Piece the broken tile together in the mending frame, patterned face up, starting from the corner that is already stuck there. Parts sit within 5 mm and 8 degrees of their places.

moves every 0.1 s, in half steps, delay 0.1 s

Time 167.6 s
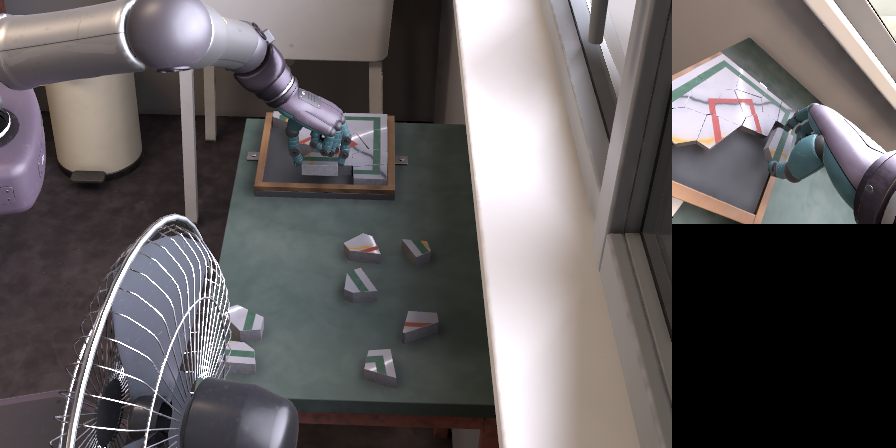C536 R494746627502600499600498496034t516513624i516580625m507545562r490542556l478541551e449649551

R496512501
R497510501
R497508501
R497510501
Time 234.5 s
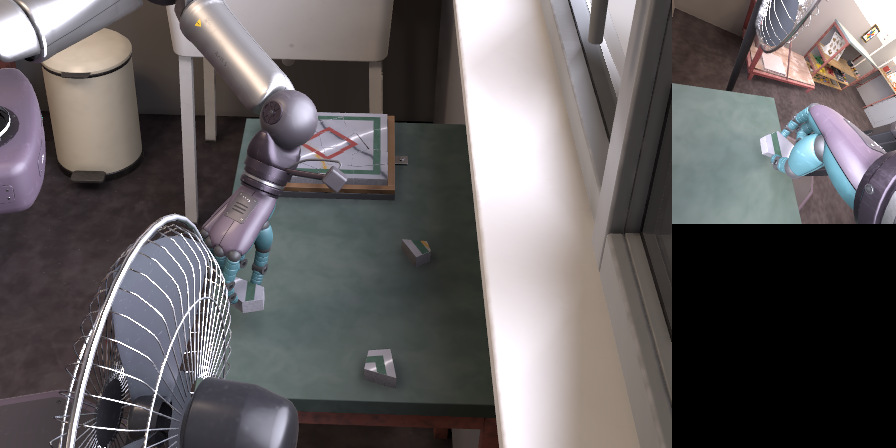C536 R467742547499600498444498417019t515524624i515570625m506545563r490543556l478542551e433671645

R510492587500416500500
R512498594500408500500
R511498598500406500500e390444562
R511498598500404500500e395434546
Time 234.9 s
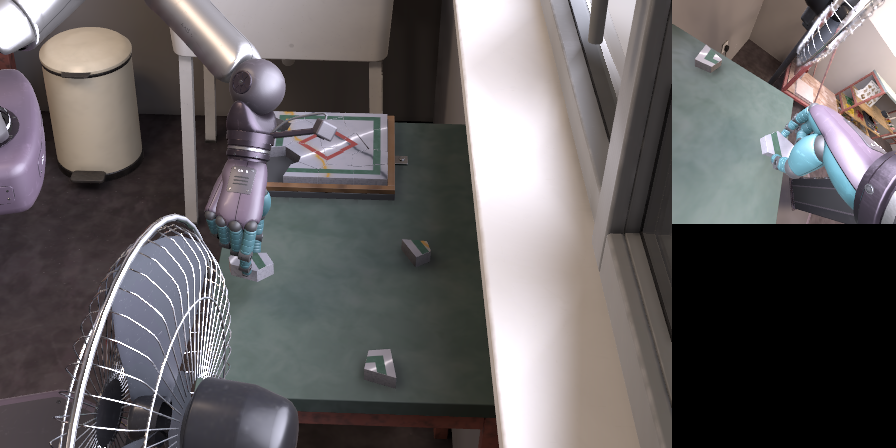C536 R469741563500600498491498400018t515524624i515570625m506545563r490543556l478542551e415663657

R511498598500404500500
R510500595500404500500
R511500596501404498500
R511500596501404498500
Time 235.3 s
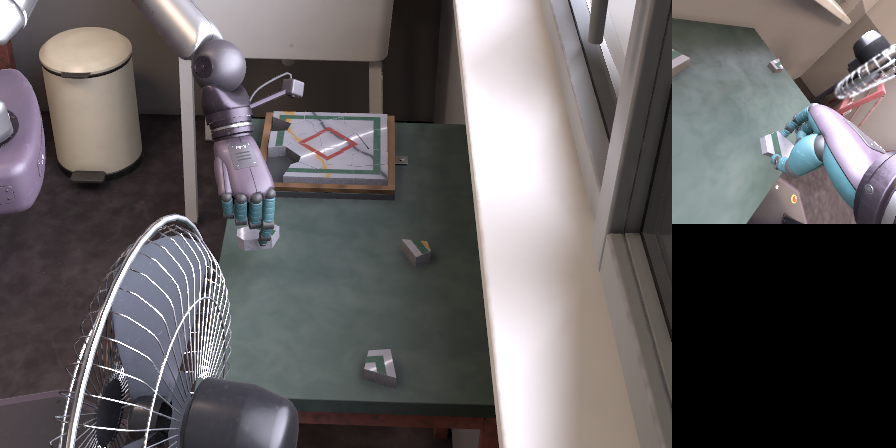C536 R471741580500600498546498411018t515524624i515570625m506545563r490543556l478542551e402646658

R510500595500404500500
R510498595500406500500
R513494597500404500500
R518490600501404496500
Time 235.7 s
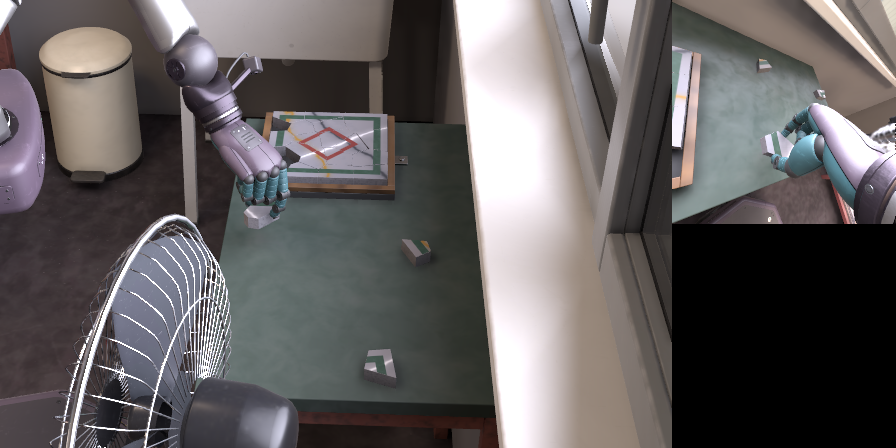C536 R473742598500600498589499454018t515524624i515570625m506545563r490543556l478542551e408616633

R520488603501402496500
R515492604503402497500
R514496601503402499500
R513500598503404499500
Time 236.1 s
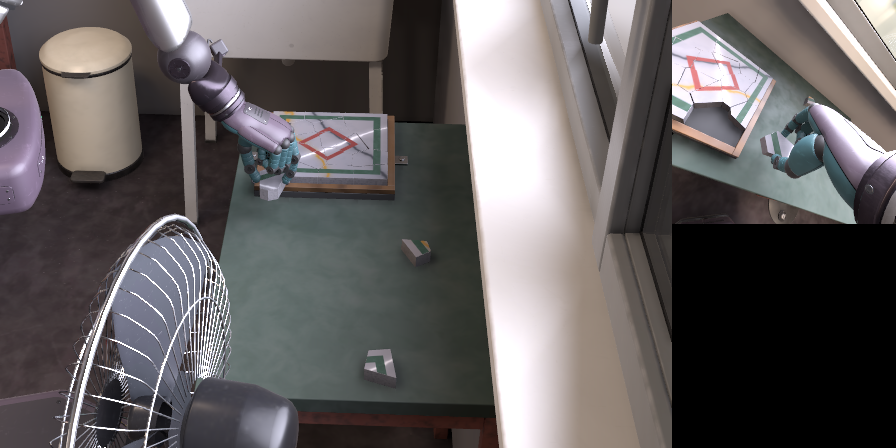C536 R475741615502600499600498509018t515524624i515570625m506545563r490543556l478542551e417607610

R511502596502404501500
R510506593502406501500
R510510587501412503500
R508512574501424503500
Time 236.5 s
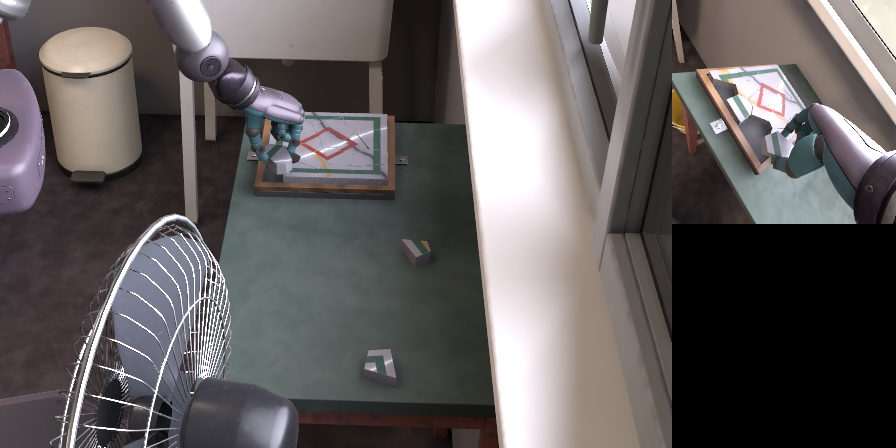C536 R477742630502600500584498554018t515524624i515570625m506545563r490543556l478542551e426609593

R507512557501440503500
R506510535502460501500
R503508518502478501500
R500506506502490501500
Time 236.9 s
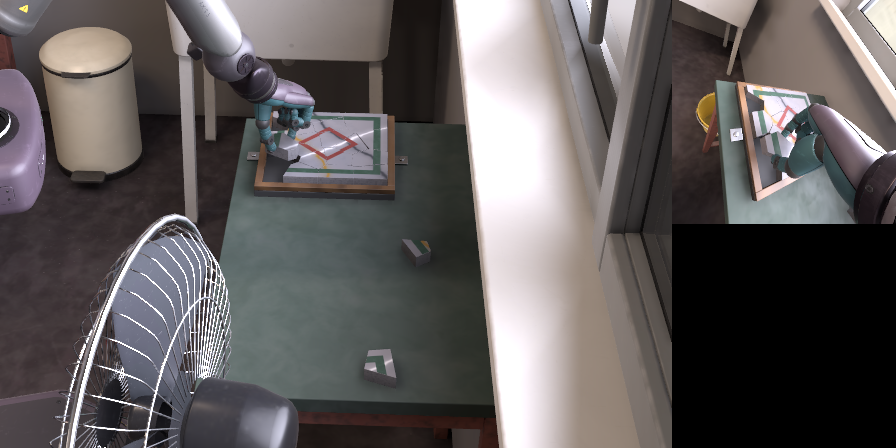C536 R479743638502600501566498575018t515524624i515570625m506545563r490543556l478542551e434615581

hold
hold
hold
hold
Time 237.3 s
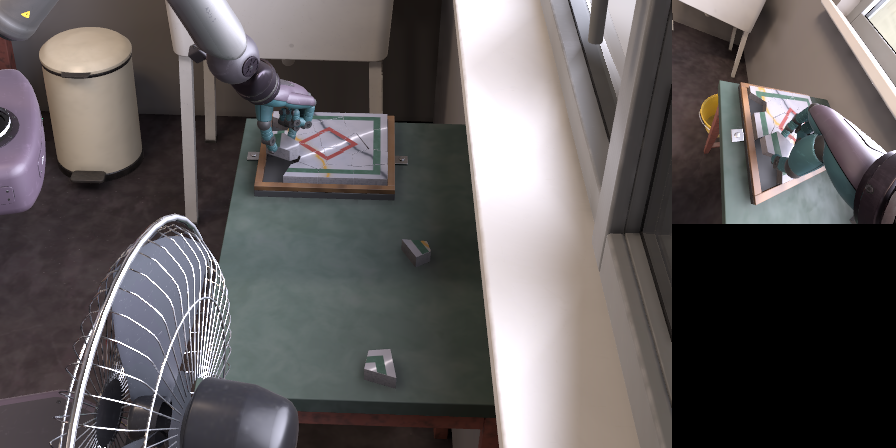C536 R478744639501600502565498576018t515524624i515570625m506545563r490543556l478542551e435616580

R498498499
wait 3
R496502499
R496506501
R496510501
R496512501499500497500t502517496
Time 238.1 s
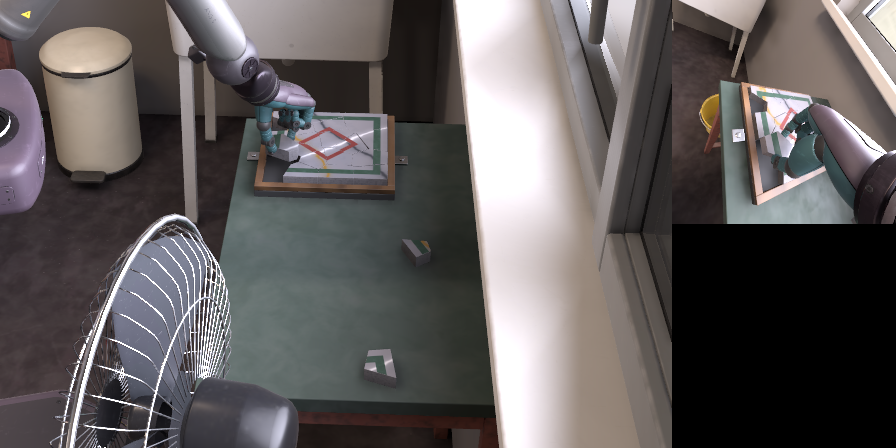C536 R478745639501600502565498576018t515524624i515570625m506545563r490543556l478542551e435617581

R498512499
R498510499
R501508498500500500500
R503506499
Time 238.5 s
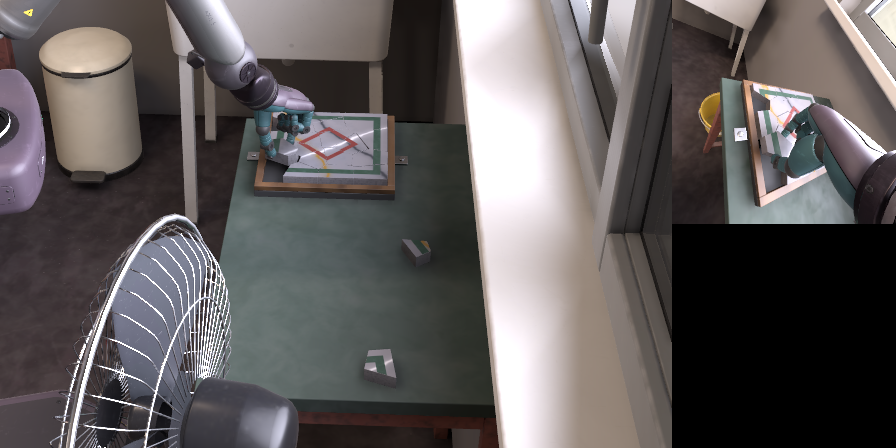C536 R478747639502600501565498576018t515524624i515570625m506545563r490543556l478542551e436618583

hold
R502500501
R500500500
R500500500
hold
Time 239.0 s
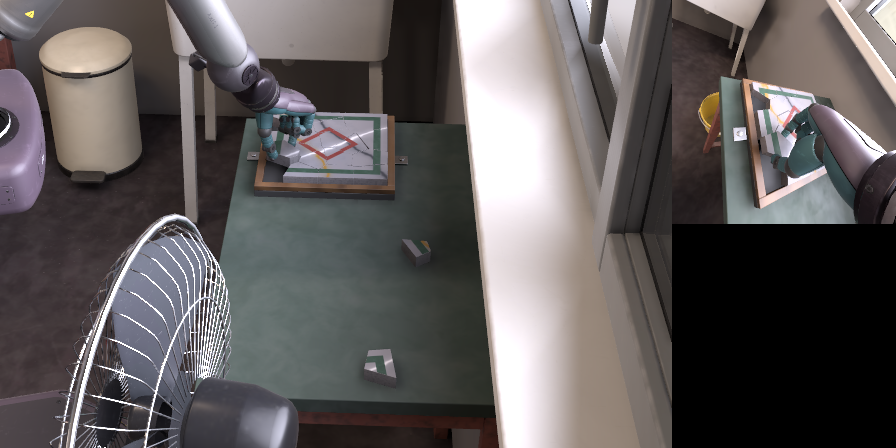C536 R479747639502600501564498576018t515524624i515570625m506545563r490543556l478542551e437618583

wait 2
Rt501509498i501492498
Rt499500500i500499500
Rt500498500i500502500
Rt500496500i500504500
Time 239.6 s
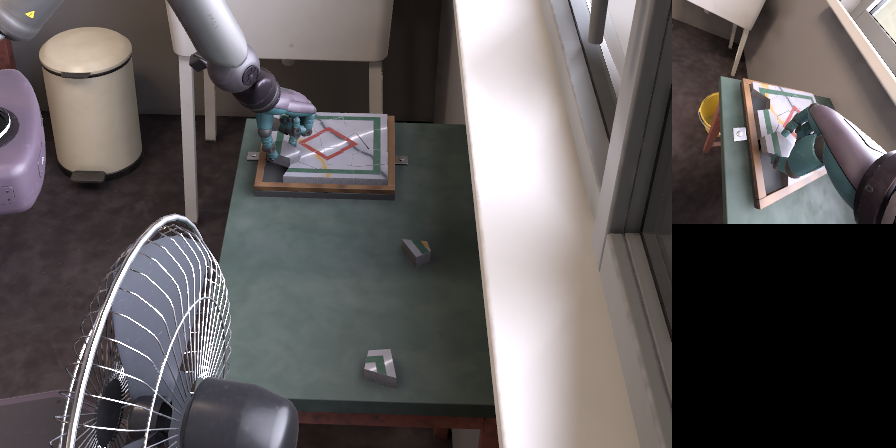C536 R479748639502600501565498576020t515523624i515571625m506545563r490543556l478542551e437618583

Ri500503500
Rt500496500m500499505r500498504l500499501
Ri500501500m500498507r500499504l501498505
Rm500499507r500498507l500499504
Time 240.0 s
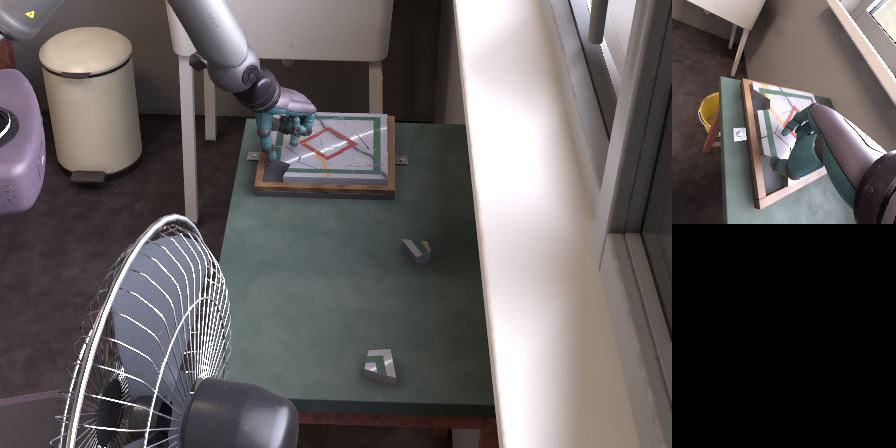C536 R479747639502600501564498576025t515519624i515574625m506544566r490542558l478541552e437618583

Rm500500506l500499502
Rr499501503l500500502
R499494497r500500502
R499488497m500500501r500500502
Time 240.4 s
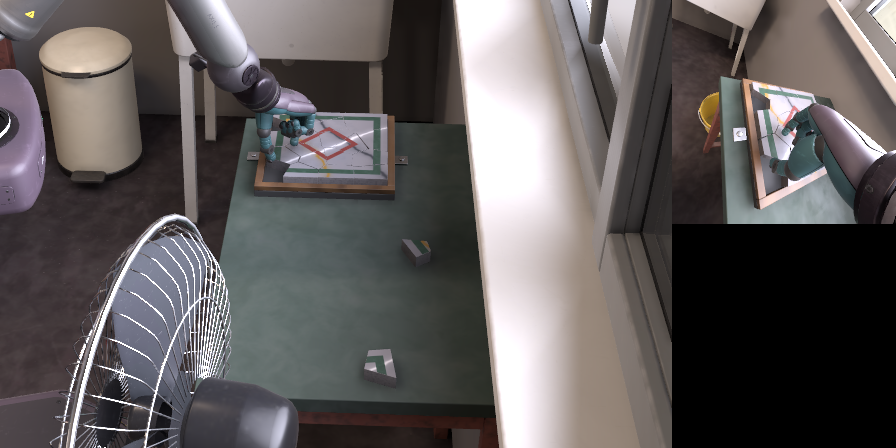C536 R479747639502600501564498576026t515518624i515575625m506543573r490541564l478540556e437618583

R501478496l500500502
R502468492m500500501
R514464481500504500500
R527466467500510500500l501500501
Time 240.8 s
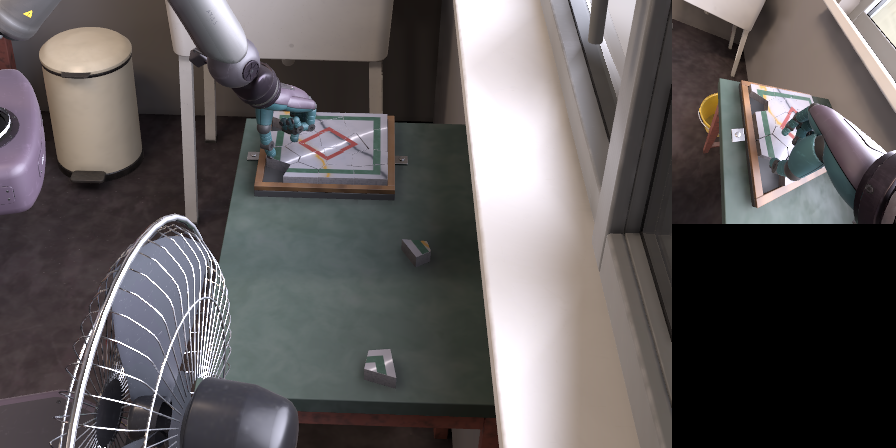C536 R479743638502600501565498576026t515518624i515575625m506543574r490541565l478540558e434616580

R548476442500518500500
R567486421502524501500
R582494400502528501500l500499501
R592498389502530501500
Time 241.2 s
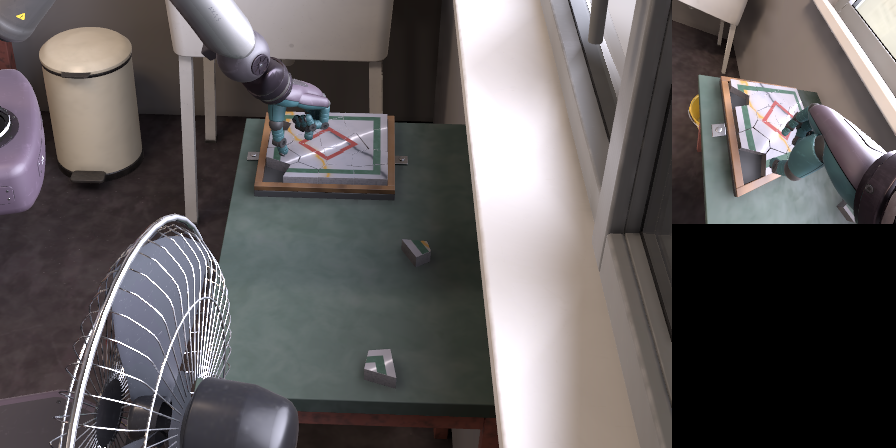C536 R488740629502600501572498569026t515518624i515575625m506543574r490541566l479540559e434617571

R596500384500532500500
R598498382500534500500
R598502382500534500500
R598504382500534500500
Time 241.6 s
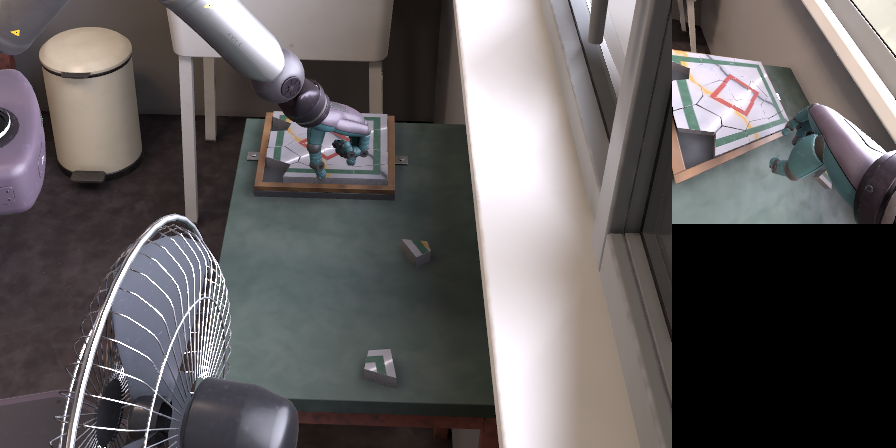C536 R504740610502600501584498555026t515518624i515575625m506543574r490541566l479539560e436622559

R598512384500534500500
R595518387499532497500
R585524399499530497500
R569526415499524497500
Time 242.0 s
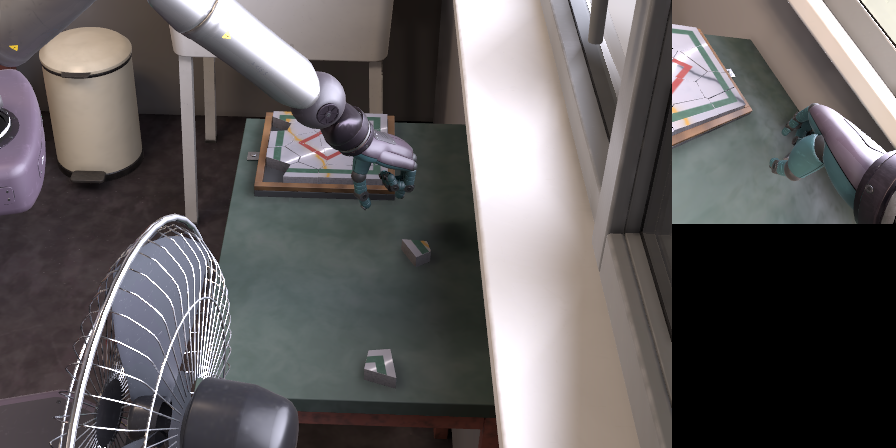C536 R521743591502600501593498538026t515518624i515575625m506543574r490541566l479539560e439629553

R550524440500518500500
R530518464500512500500
R514512481
hold
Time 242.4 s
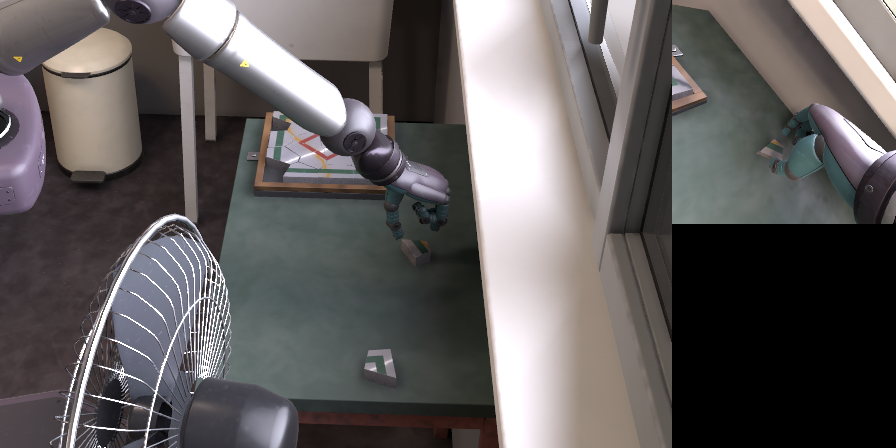C536 R530747581502600501596498528026t515518624i515575625m506543574r490541566l479539560e442635552

hold
hold
hold
hold
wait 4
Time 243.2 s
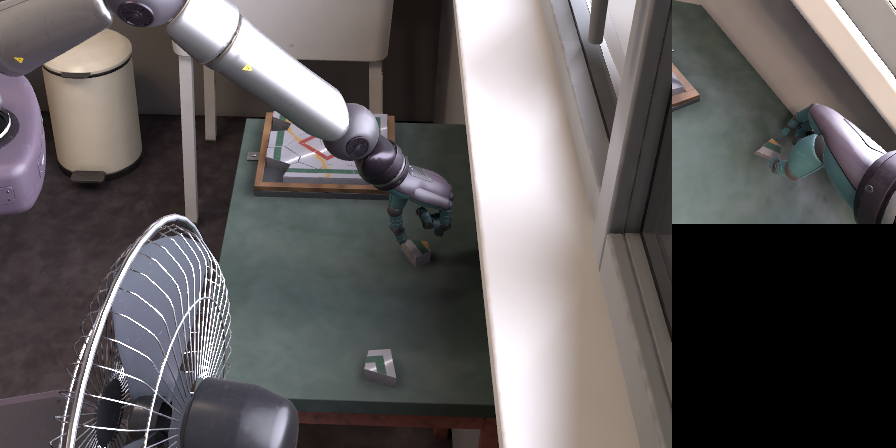C536 R530747581502600501596498527026t515518624i515575625m506543574r490541566l479539560e442635552

R497498501
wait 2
R497508501
R497518501
R497528501
R497528501
R497524501
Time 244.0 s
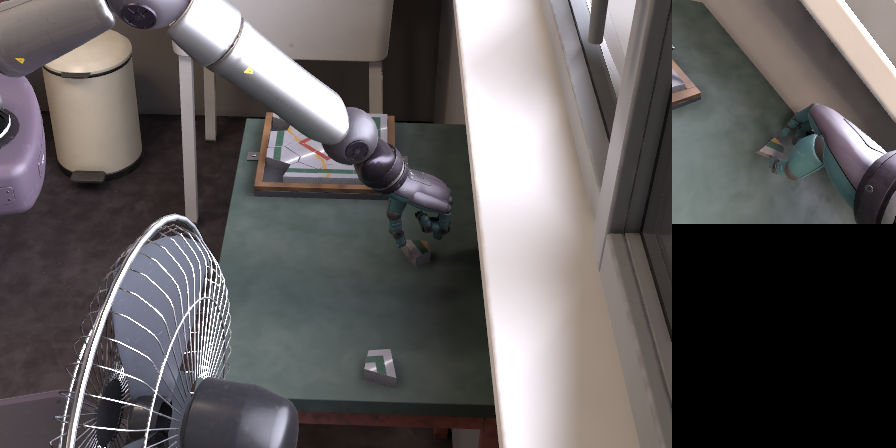C536 R530750581502600501596498527026t515518624i515575625m506543574r490541566l479539560e444637553

R497516501
hold
hold
hold
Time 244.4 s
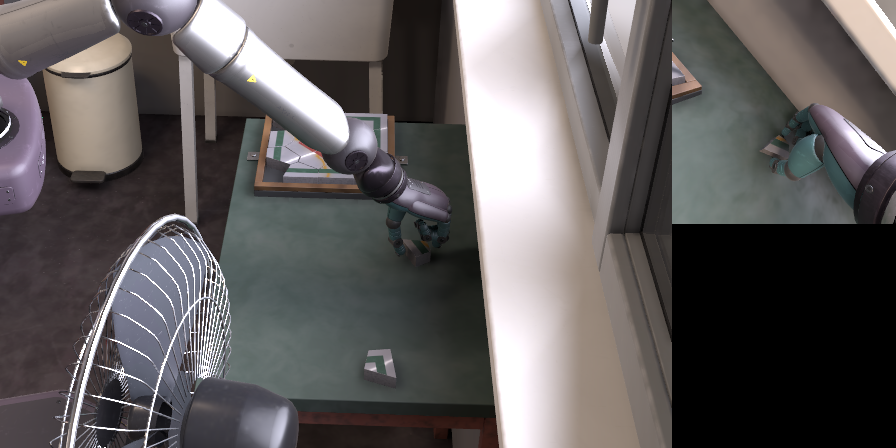C536 R530753581502600501596498527026t515518624i515575625m506543574r490541566l479539560e445638553

Rt500506500i500495500
Rt500512500i500489500
Rt500502500i500497500
Rt500505499i501495499m500500499l500500499
Rt501511497i502489497m500500497r500500497l501500497
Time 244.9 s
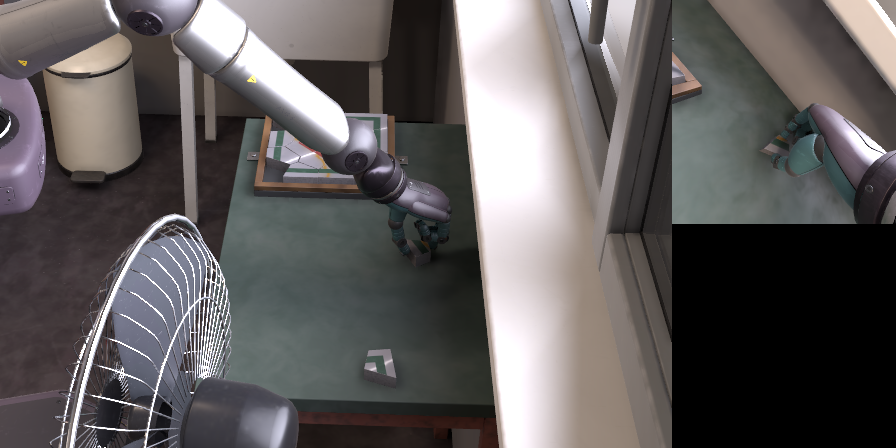C536 R530753581502600501596498527017t515524624i515569625m507543574r490541566l479539560e445638553

Rt501518496i502483496
Ri502485496m500500497r500500497l501501497
Ri502485496m500500497r500500497l501500497
R498500499m500500497l500500498
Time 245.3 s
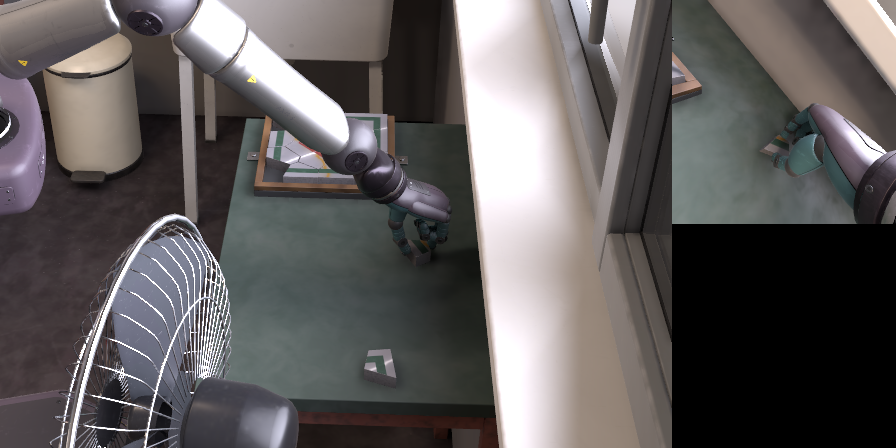C536 R530753581502600501596498527013t515527624i516567625m507543571r490541562l479539556e445638553

Rm500500497r500500497l500500498
R498498499m500500497l500500498
R498492499m500500497r500501497l500501498
R498482499
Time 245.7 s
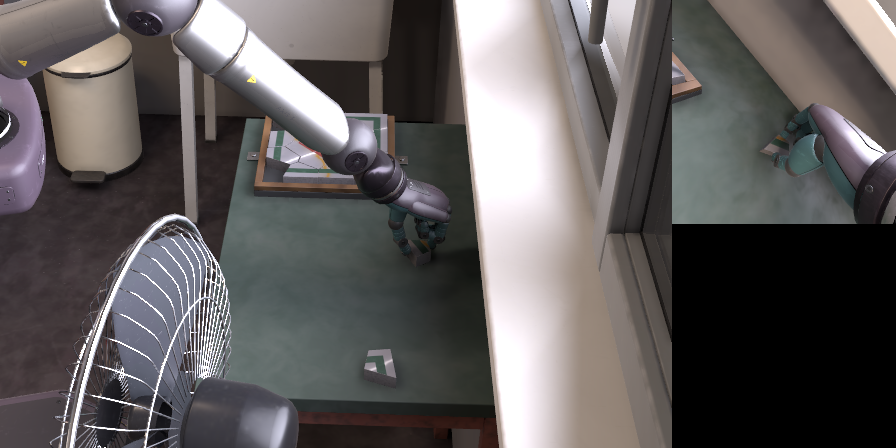C536 R530753581502600501596498527013t515527624i516567625m507543566r490541558l479540553e444638553

R497466501t502516496m500501497l500501498
R497452503r499501498
R489446513
R481448527500504500500
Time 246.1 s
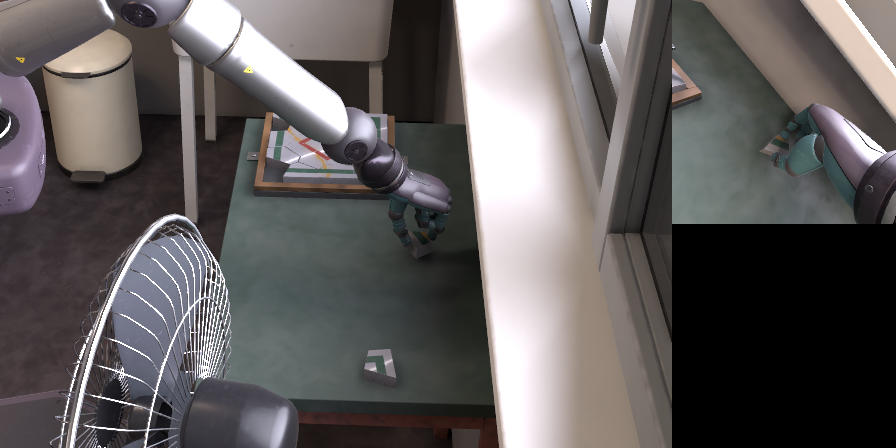C536 R529746582502600501596498527014t515527624i516567625m507544563r490542556l478541551e442634553

R467460552500508500500m500501499r500501499l500501500
R450472577500512500500
R434484601500516500500
R423492616500518500500
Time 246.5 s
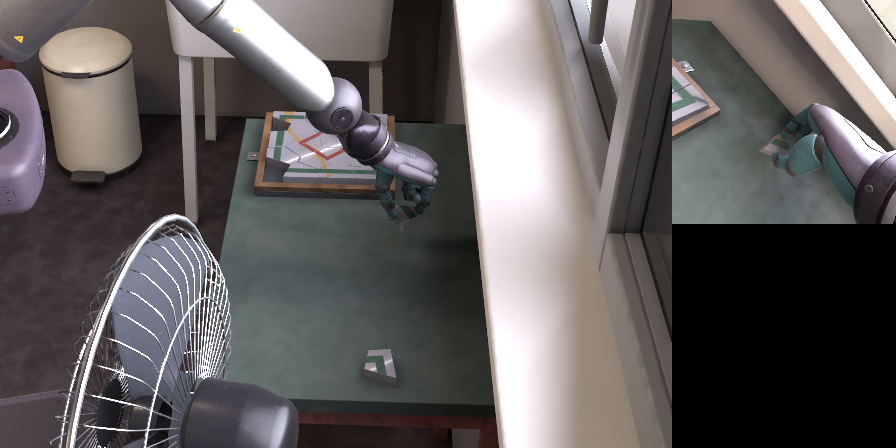C536 R523742593502600501598498522014t515527624i516567625m507545562r490543556l478541551e440623570

R418496625500520500500
R418496627498522499500
R418496627498522499500
R417496629498522499500
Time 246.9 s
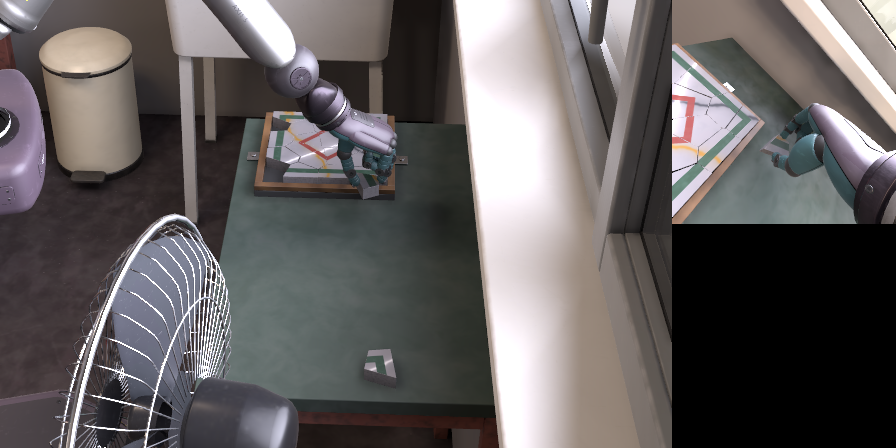C536 R507741616502600500600498508014t515527624i516567625m507545562r490543556l478541551e431617605

R415496628500520500500
R415498630500520500500
R415500630500520500500
R415502630498520499500
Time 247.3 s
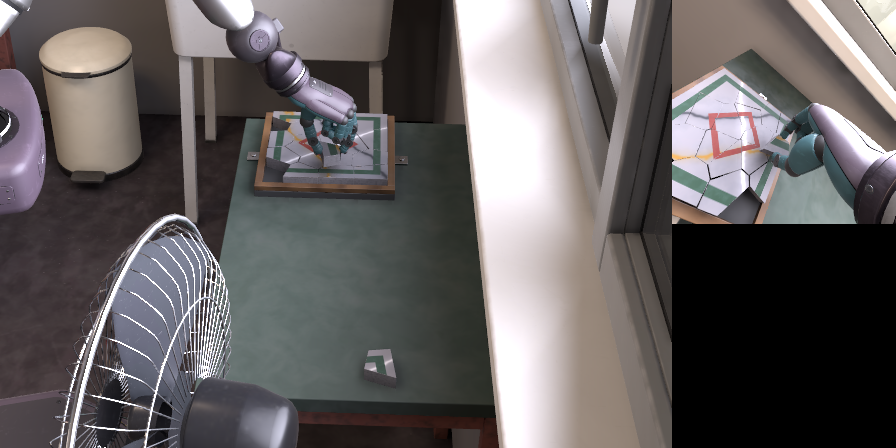C536 R494741635502600500600498497014t515527624i516567625m507545562r490543556l478541551e413620634

R418504627500520500500
R421506622500518500500e363562608
R434508603500516500500e385558579
R445508581500512500500
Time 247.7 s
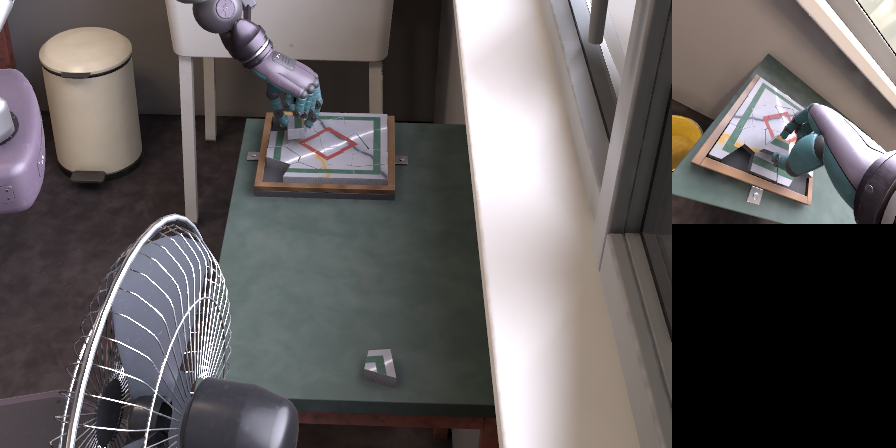C536 R480743657502600500599498485014t515527624i516567625m507545562r490543556l478541551e389629653

R465506552500508500500
R478504529500504500500
R490502512
hold
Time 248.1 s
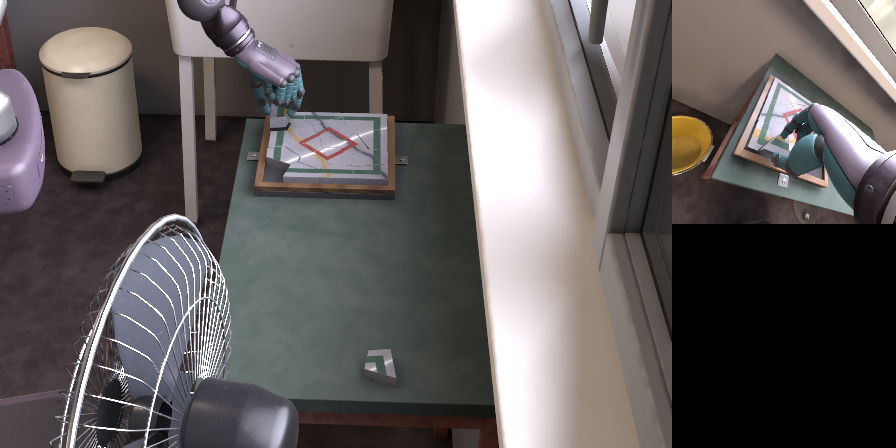C536 R477744662502600500598498482014t515527624i516567625m507545562r490543556l478541551e382634657

hold
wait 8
R499498496
hold
hold
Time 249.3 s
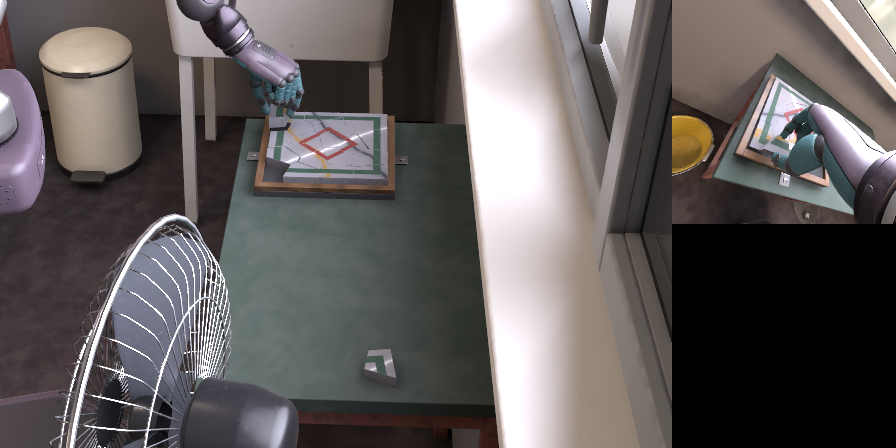C536 R476744662502600500598498482014t515527624i516567625m507545562r490543556l478541551e382634657

R499500496498502499500
R499504496496504499500
R499508496
R499510497498504499500
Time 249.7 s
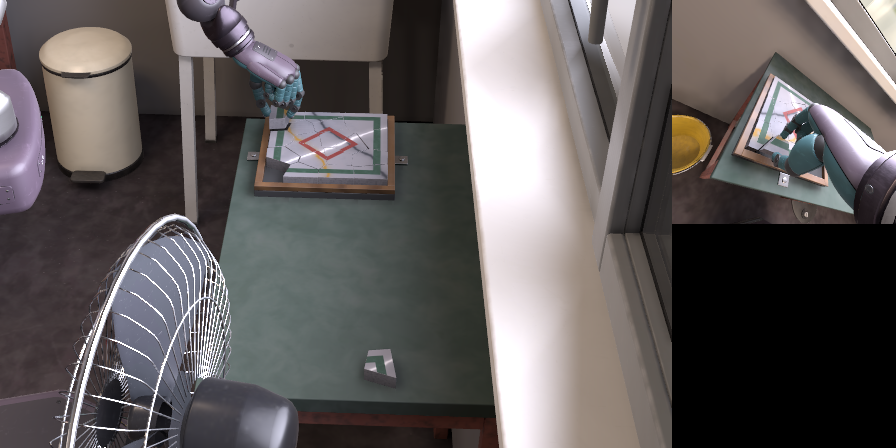C536 R476745662503600498598497481014t515527624i516567625m507545562r490543556l478541551e381636659

R499512497498502499500
R499512497
R501510496
R503506497
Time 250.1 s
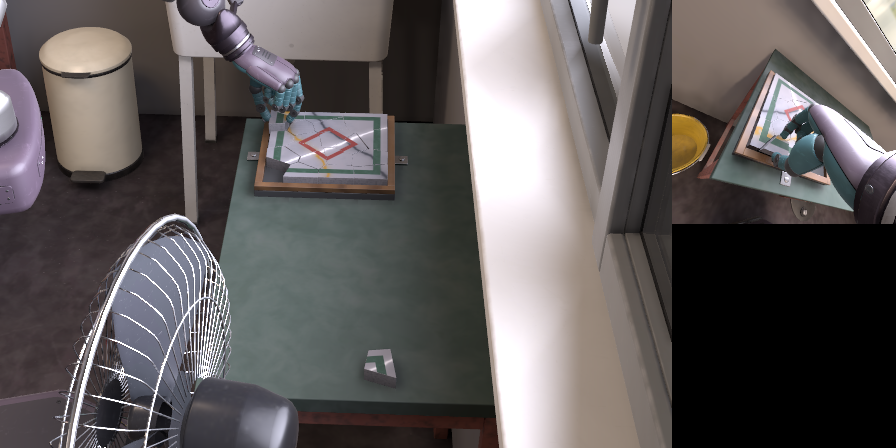C536 R476747662503600497598497480014t515527624i516567625m507545562r490543556l478541551e381638660

R504502495
R503502497
hold
hold
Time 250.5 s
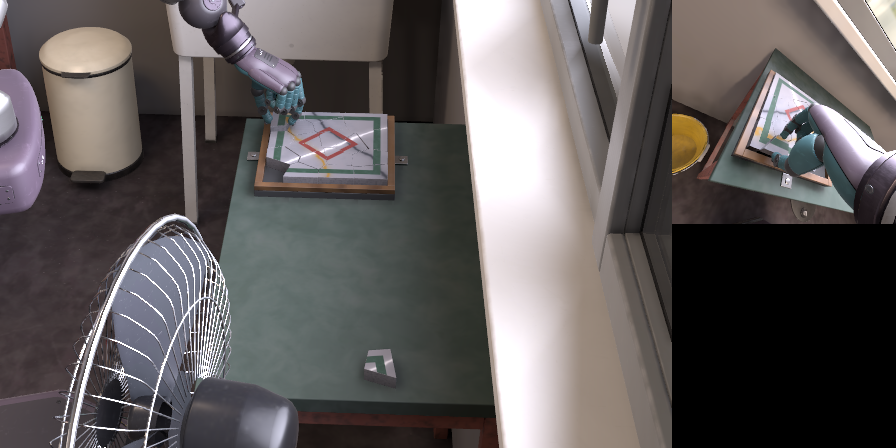C536 R477748661503600497598497480014t516527624i516567625m507545562r490543556l478541551e382639660

hold
Rt502512497i501489497
Rt500504499i500496499
Rt500499500i500501500
Rt500497500i500503500
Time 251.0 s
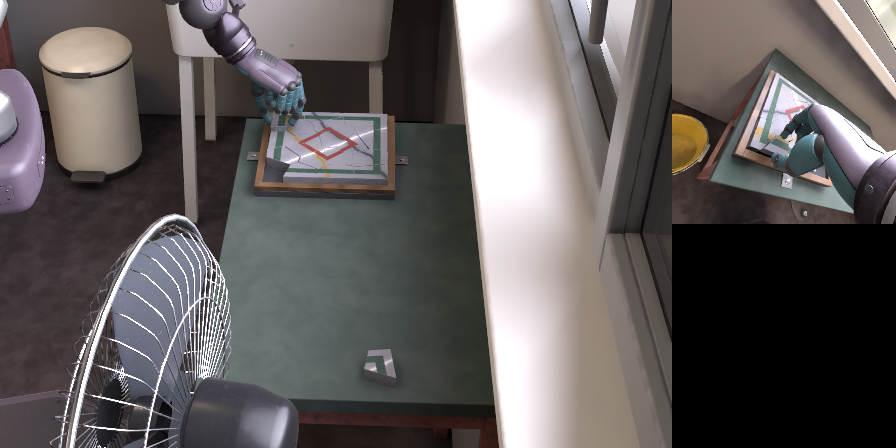C536 R477748661503600497598497480016t515525624i515568625m507545562r490543556l478541551e382639660

Rt500496500i500505500
Rt500490500i500509500m500499505r500499504l500500503
Ri500508500m500498507r500499503l500499503
Rm500499508r500498506l501498506
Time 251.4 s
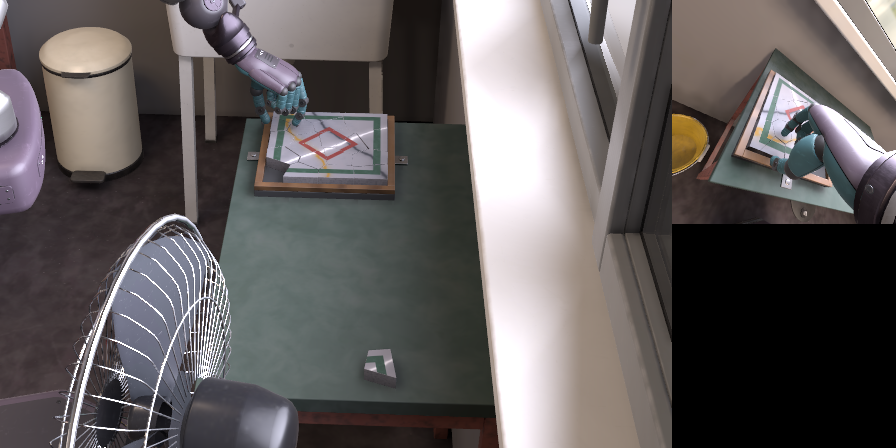C536 R477748661503600497598497480028t515517624i515576625m507544567r490542559l478541553e382639660

Rm500500506r500499504l501499503
Rm500500504l500500503
Rm500500503r500500502l500500502
Rr500500502
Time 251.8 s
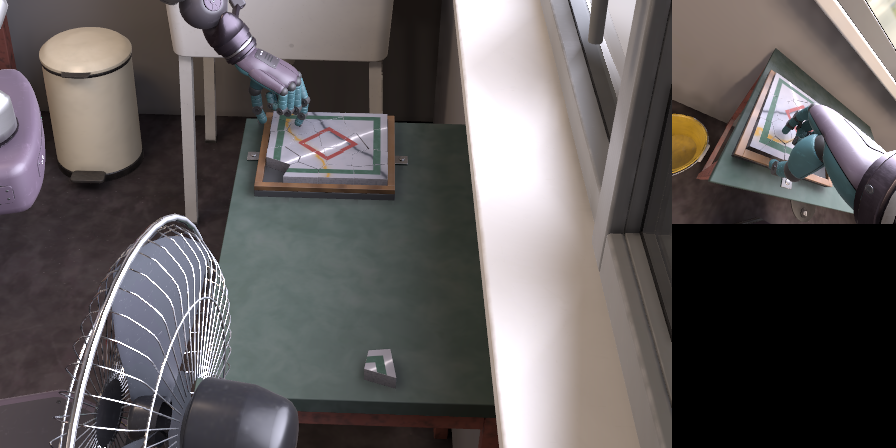C536 R477748661503600497598497480031t515515624i515578625m507544574r490541564l478540558e382639660

R499496497r500500502
R499490497r500500502l501500501
R499482496
R500472494
R502466486l500499501
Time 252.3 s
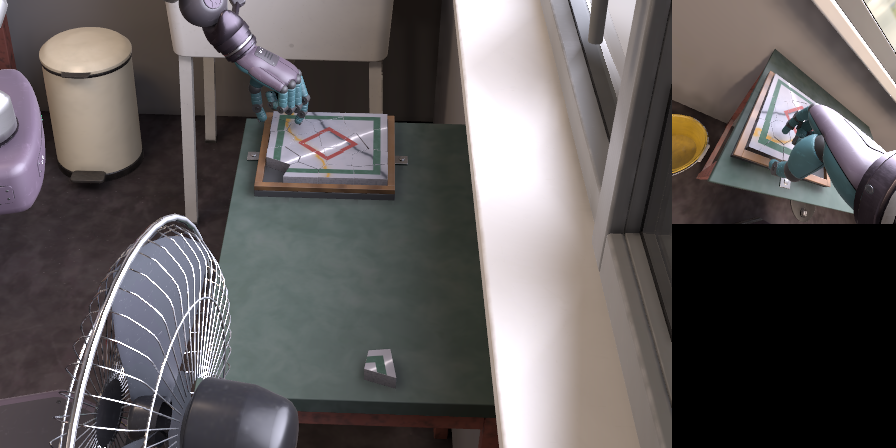C536 R477746661503600497598497480031t515515624i515578625m507544574r490541565l479540559e381637659

R506466466
R513472439499500502500
R519480407497498501500
R527490383493498502500
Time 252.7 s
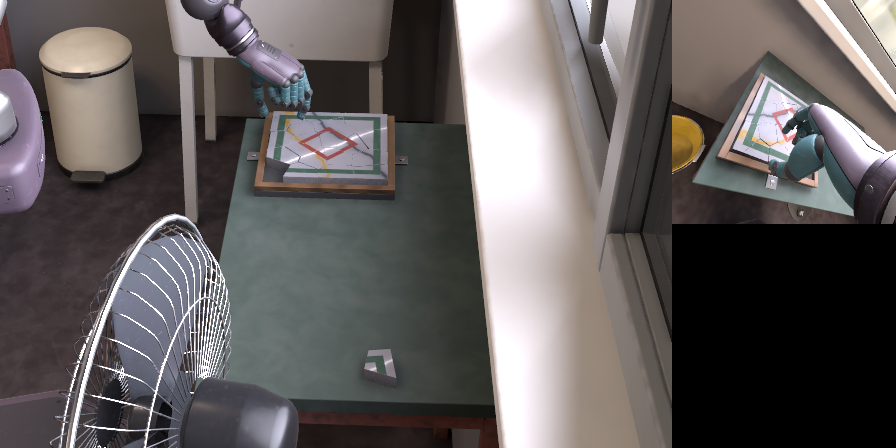C536 R480740651502600496598497481031t515515624i515578625m507544574r490541566l479539560e385631655

R529496362489498503500
R532498353487498502500
R534498347486498504500
R534498347486498504500
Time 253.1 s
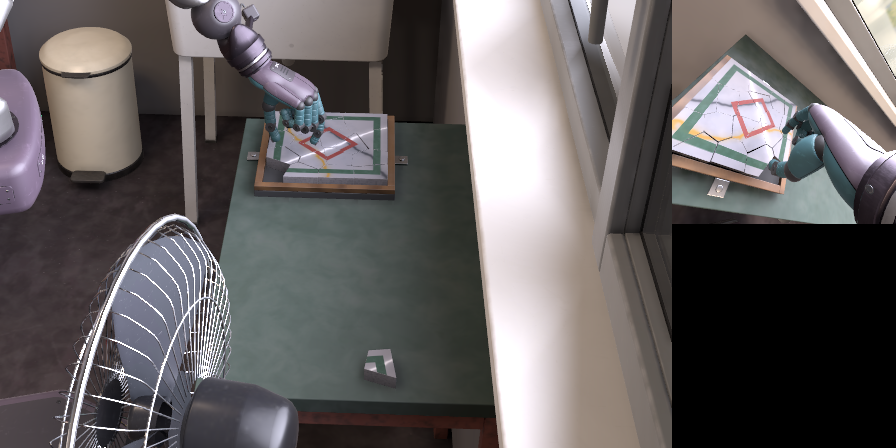C536 R485740629501599490598497482031t515515624i515578625m507544574r490541566l479539560e398625647

R534498347486498504500
R534498347487498502500
R534498347489498501500
R535500345491498501500
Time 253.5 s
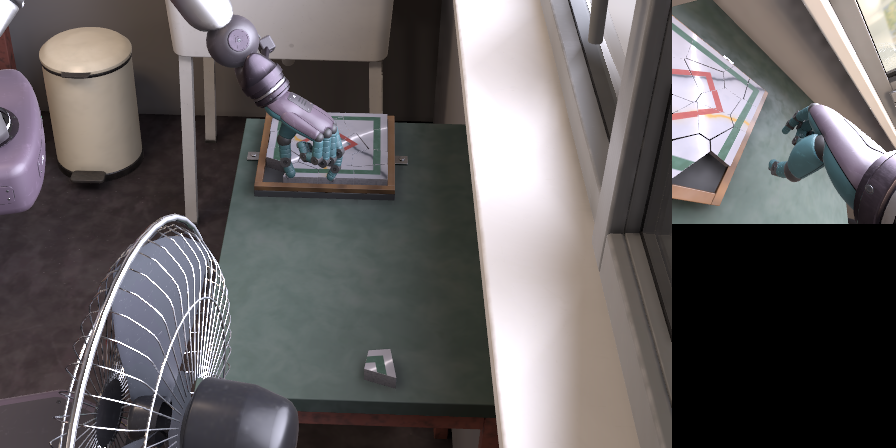C536 R492740601499598481599498483031t515515624i515578625m507544574r490541566l479539560e413621636

R535498345496498501500
R533498345498496499500
R533496345
R533498345
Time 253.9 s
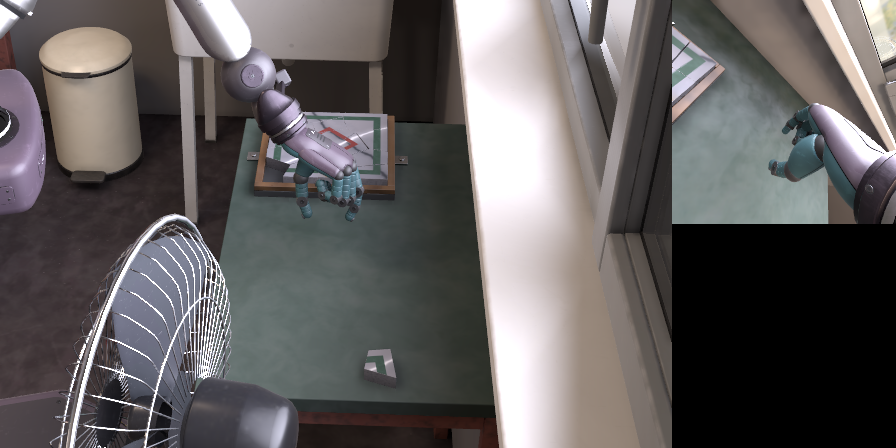C536 R499740575499598480599498486031t515515624i515578625m507544574r490541566l479539560e427617615

R535498345500498500500
R535498345500498500500
R533502343
R533506343501498498500
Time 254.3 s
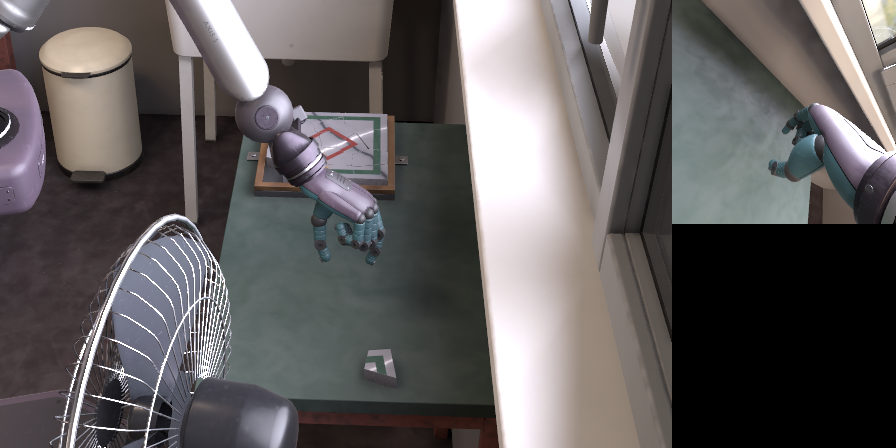C536 R504740553499598480599498487031t515515624i515578625m507544574r490541566l479539560e434616588

R532514346501498498500
R529520356501498498500
R524524378500498500500
R519526401
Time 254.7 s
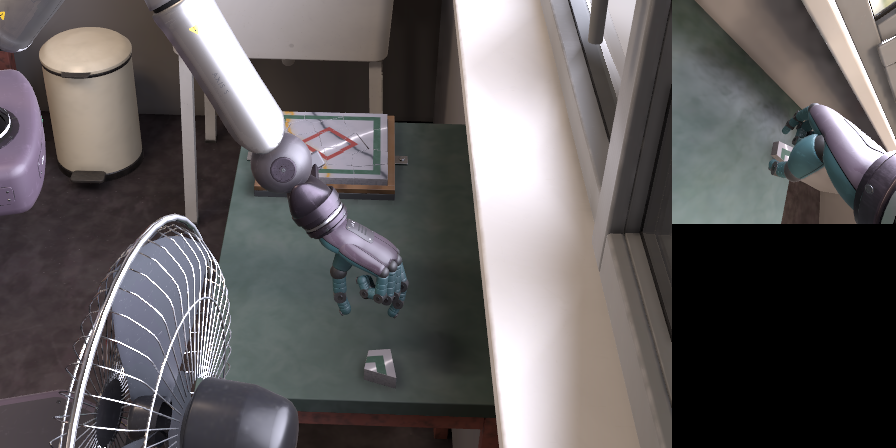C536 R510744529500598480599498488031t515515624i515578625m507544574r490541566l479539560e436621561

R512522435
R506516462
hold
hold
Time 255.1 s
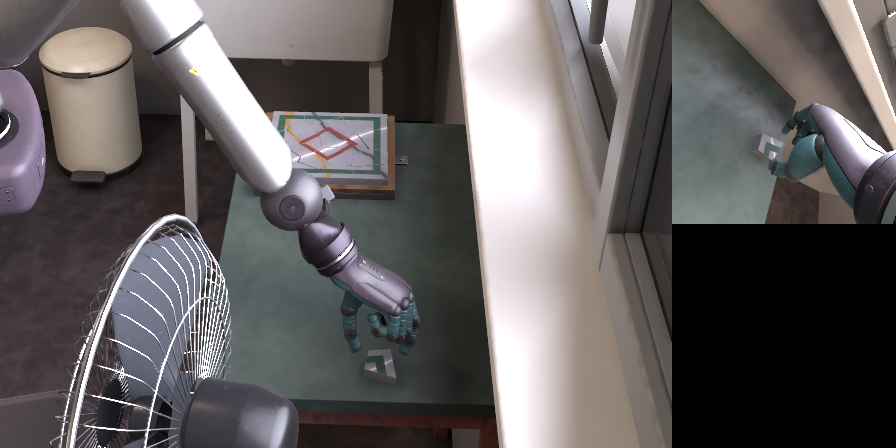C536 R512747520499598480599498488031t515515624i515578625m507544574r490541566l479539560e436626551

hold
hold
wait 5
R499500504
hold
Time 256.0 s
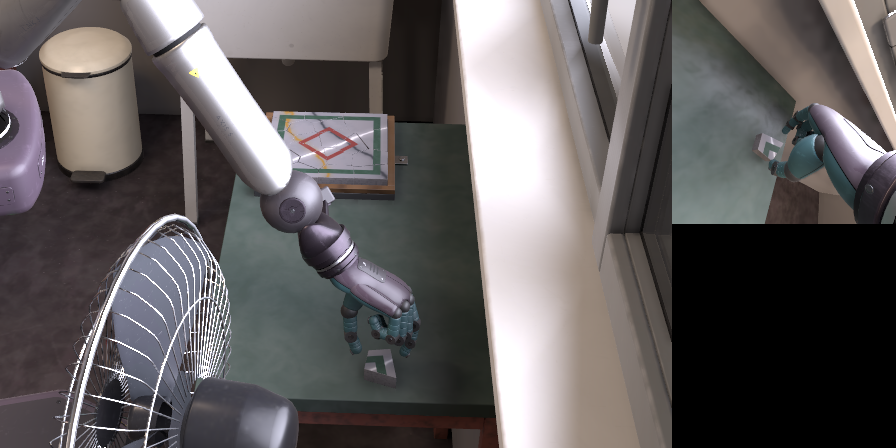C536 R512747520500598480599498488031t515515624i515578625m507544574r490541566l479539560e436626551

hold
R497498501
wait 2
R497508501
R497518503
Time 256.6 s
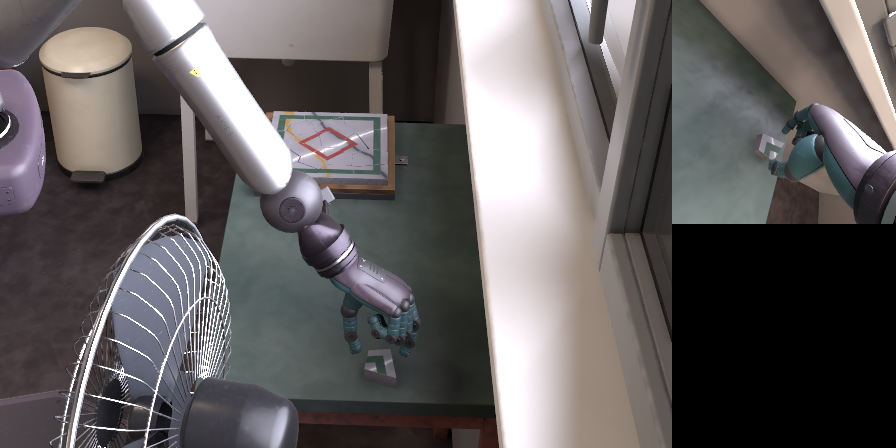C536 R512747520500598480599498488031t515515624i515578625m507544574r490541566l479539560e436626552

R497526503
R497528503
R497524501
R497516501
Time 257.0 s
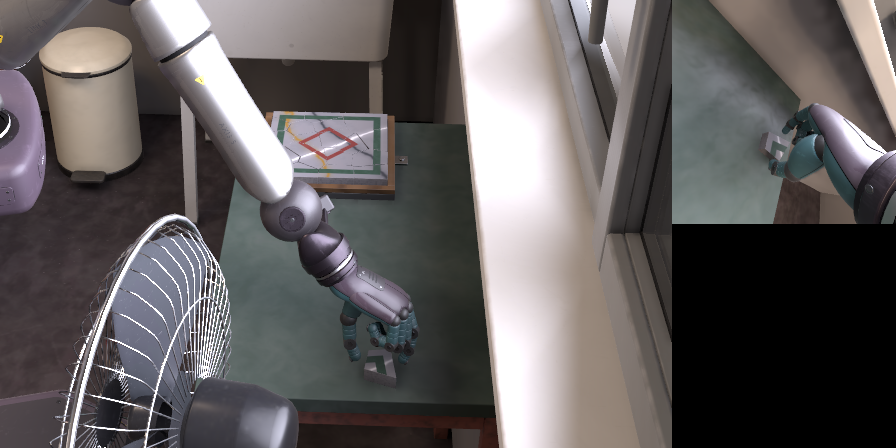C536 R512752521499598480599498488031t515515624i515578625m507544574r490541566l479539560e439629553

R497508501
hold
hold
hold
Rt500512500i500489500
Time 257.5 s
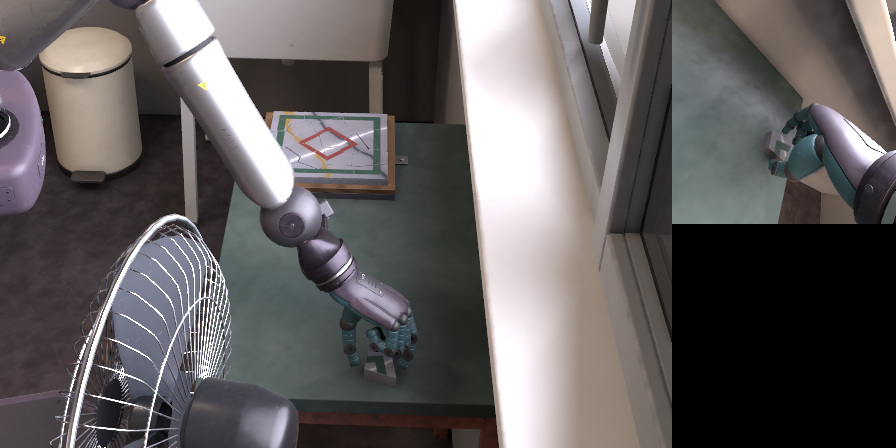C536 R512753521500598480599498488030t515515624i515578625m507544574r490541566l479539560e439630553

hold
R498500499t500503500i500498500
Rt500506499i501494499m500500498r500500499l500501498
Rt501512497i502487497m500500497r500500497l501500497
Rt501515496i502485496m500500497l501501497
